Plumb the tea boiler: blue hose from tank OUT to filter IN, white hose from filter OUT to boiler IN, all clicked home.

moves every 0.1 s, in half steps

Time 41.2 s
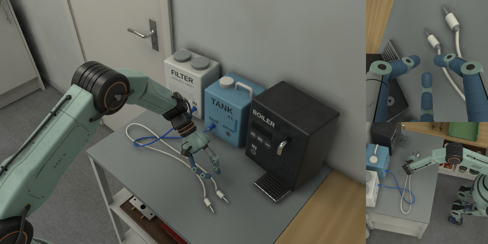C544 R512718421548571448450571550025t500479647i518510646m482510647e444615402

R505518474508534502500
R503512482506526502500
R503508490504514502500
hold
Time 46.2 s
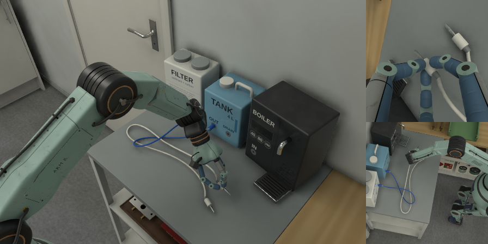C544 R517718409539577450452564560010t500489644i513505645m487505645e449611394

R507500510492480496500t500503499i482496490
R511500517488470493500
R513500519488462493500
R515502521488458495500i481497490m518496490
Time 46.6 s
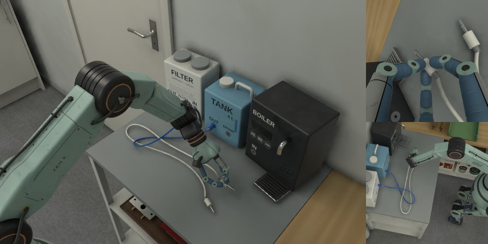C544 R519718412550572453445569547010t500489644i513505645m487505645e447611396

R517500525488454495500
R519500527488452497500
R519500525488452499500t500502499i482496490
R517500525488452499500
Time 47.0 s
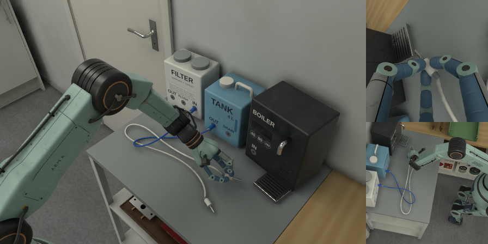C544 R524718418568567469434574515010t500489644i513506645m487506645e446609396

R517500525488452497500
R517498527488452499500
R517498527488452499500
R517498525488452499500m519497490
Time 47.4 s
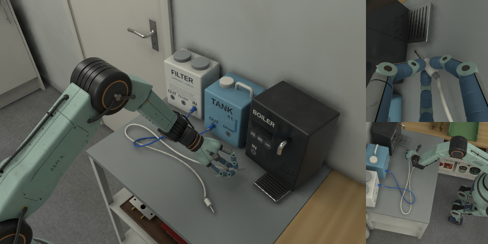C544 R528718425576564489435574484010t500489644i513506645m487505645e447608394

R517498525490454501500t500501500
R517498525488452501500
R517496527488452499500
R515496525488456499500
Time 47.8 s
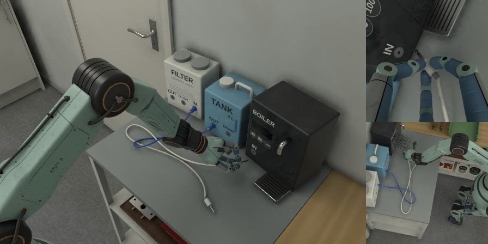C544 R531717430576564507444572459010t500489645i513506645m487506645e449606390

R513496523490460501500
R511496519492468502500
R507496514494476502500i481496490
R506498508496484500500
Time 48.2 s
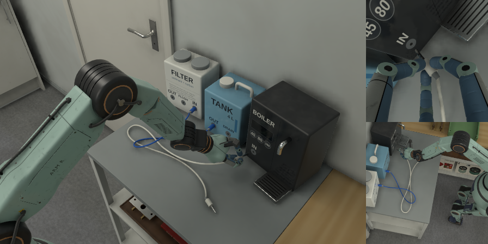C544 R533717436571566523458567439010t500489645i513506645m487506645e451605388

Rm520497489
R500500500
Ri482497490
hold
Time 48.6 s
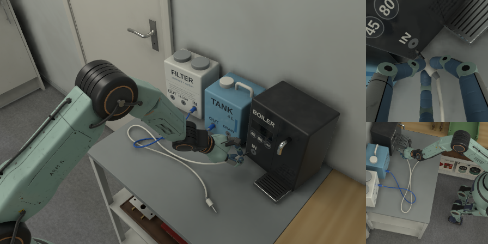C544 R534716436571566525460567437010t500489645i513506645m487506645e451605387

hold
hold
hold
hold
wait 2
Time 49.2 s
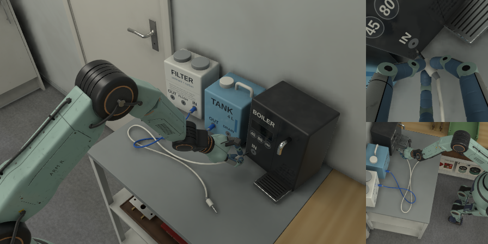C544 R534716436571566525460567437010t500489645i513506645m487506645e451605387

R508506502498496498500
R518514507496494496500
R520516507496492496500
R518514507496492496500m520498489
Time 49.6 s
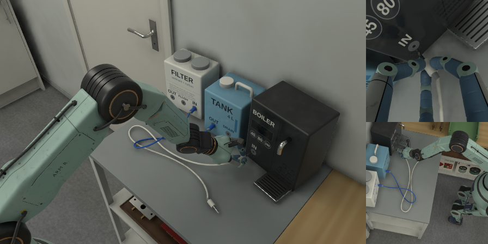C544 R537719438572565526465566434010t500489645i513506645m487506645e453608388

R516508507i481496490
R514504509
R510500507
R506500504
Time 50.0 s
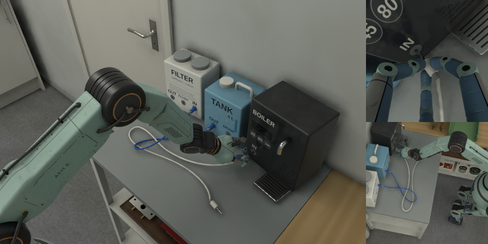C544 R539720439572564527466566433010t500489644i513507645m487506645e454611388

R508500506
R510502509
R508502506
hold
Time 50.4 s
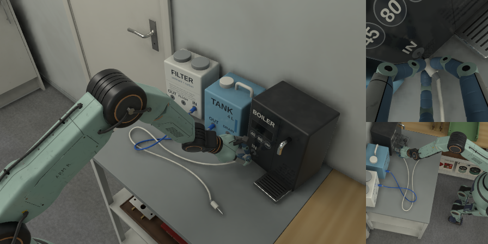C544 R541720440572564527466566433010t500490644i512507645m487506645e455612389

hold
hold
R506500504t500502499i477493486m526494485
R510500507t500503499i476492485m527494484
R514500509m526494484
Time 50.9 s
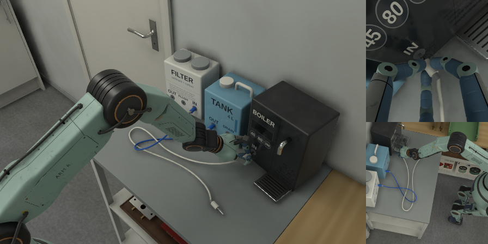C544 R542720441572564527466566433009t500490644i512507645m487506645e455613389

R515500511i477493486m525495485
R512500509
Rt500501500
Ri478493487m524495486
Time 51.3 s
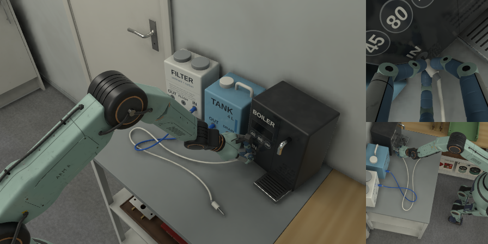C544 R543720442572564526466566433009t500491644i512507645m487507645e455614389

hold
Ri484494491m519496490
R504502502i494498497m507499497
R500500500t500499500i501500500m499500500
R494500494508502504500t500497500i502501500m498501500
R489500487514504509500
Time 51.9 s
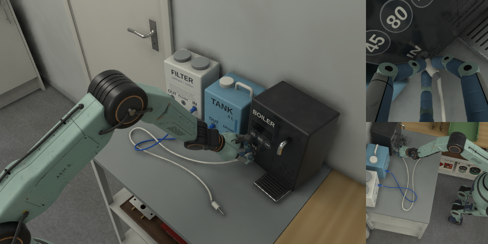C544 R542720442571564528465567435013t500489644i515508645m485507646e455613389

R485498485514504509500
R485498487512504507500
R492498494i498499500
R498500498t500496501i499500500
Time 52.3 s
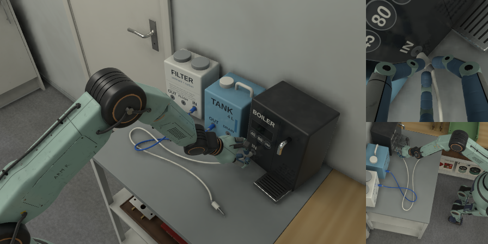C544 R540719439569566531460570441015t500488644i515508645m484508646e455610387

Rt500495502i501500501m500501501
Rt500495502i502501501
Rt500502501i498499501m503499501
Rt500503501m504498500
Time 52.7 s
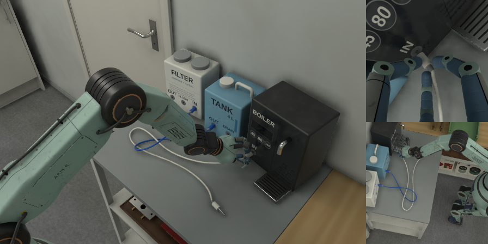C544 R540719439569566531460570441018t500484646i515509646m485509647e455610386

Rt500504500i496498500m504498500
Rt500504500i496498500m505498500
Rt500501500i499500500m501500500
Rt500504499i495497498m506497497
Rt500506497i493496496m509495495
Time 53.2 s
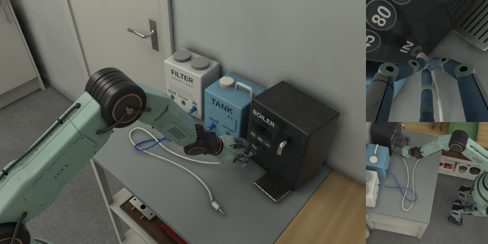C544 R540719439569566531460570441007t500490646i510506646m488506646e455610387

R502500500
R502500502t500504498
R504500502
R506500504
R508500506
